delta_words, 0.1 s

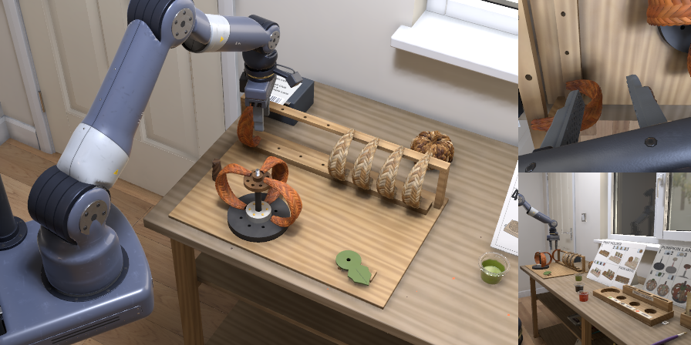R -17 1213 1492, 0 100 -1, -23 0 -97, 47. Base. Camera 2115, -1 68 73, 100 2 0

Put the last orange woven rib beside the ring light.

R left 14 up 10 away 12 ccw 25 B500500500
